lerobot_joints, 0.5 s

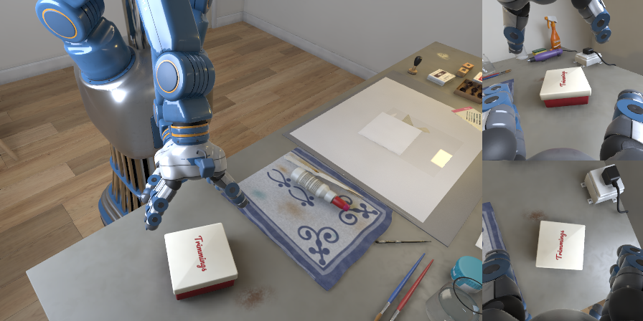R joints -33 46 -46 102 -12 16 125, 583 -232 157, 44 -24 -87, -40 -92 5, 115, tips 0 -79 111, 15 77 113, -15 77 113. L joints -52 76 -15 111 21 -72 84, 493 -192 99, 89 -42 -18, -44 -90 -7, 115, tips 0 81 110, 15 -76 115, -15 -76 115. Torso joints 123. Camera 855 -430 593, -49 53 -69, 68 73 8
{"right_j1.pos": -33.4, "right_j2.pos": 45.8, "right_j3.pos": -45.5, "right_j4.pos": 101.9, "right_j5.pos": -12.4, "right_j6.pos": 15.5, "right_j7.pos": 124.7, "right_grip.pos": 100, "right_thumb_x.pos": 0.0, "right_thumb_y.pos": -78.7, "right_thumb_z.pos": 111.4, "right_index_x.pos": 15.3, "right_index_y.pos": 77.1, "right_index_z.pos": 113.4, "right_middle_x.pos": -15.3, "right_middle_y.pos": 77.1, "right_middle_z.pos": 113.4, "left_j1.pos": -51.5, "left_j2.pos": 76.0, "left_j3.pos": -14.9, "left_j4.pos": 111.5, "left_j5.pos": 21.2, "left_j6.pos": -72.4, "left_j7.pos": 83.8, "left_grip.pos": 100, "left_thumb_x.pos": 0.0, "left_thumb_y.pos": 80.8, "left_thumb_z.pos": 109.8, "left_index_x.pos": 15.2, "left_index_y.pos": -76.5, "left_index_z.pos": 114.6, "left_middle_x.pos": -15.2, "left_middle_y.pos": -76.5, "left_middle_z.pos": 114.6, "t1.pos": 123.0}

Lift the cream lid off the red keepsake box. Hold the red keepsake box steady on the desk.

{"right_j1.pos": -33.9, "right_j2.pos": 45.2, "right_j3.pos": -45.8, "right_j4.pos": 101.9, "right_j5.pos": -12.5, "right_j6.pos": 16.2, "right_j7.pos": 124.5, "right_grip.pos": 100, "right_thumb_x.pos": 0.0, "right_thumb_y.pos": -78.2, "right_thumb_z.pos": 111.9, "right_index_x.pos": 15.3, "right_index_y.pos": 76.9, "right_index_z.pos": 113.2, "right_middle_x.pos": -15.3, "right_middle_y.pos": 76.9, "right_middle_z.pos": 113.2, "left_j1.pos": -51.8, "left_j2.pos": 75.0, "left_j3.pos": -15.0, "left_j4.pos": 112.2, "left_j5.pos": 21.1, "left_j6.pos": -72.0, "left_j7.pos": 83.8, "left_grip.pos": 100, "left_thumb_x.pos": 0.0, "left_thumb_y.pos": 81.3, "left_thumb_z.pos": 110.3, "left_index_x.pos": 15.2, "left_index_y.pos": -80.4, "left_index_z.pos": 111.3, "left_middle_x.pos": -15.2, "left_middle_y.pos": -80.4, "left_middle_z.pos": 111.3, "t1.pos": 73.8}
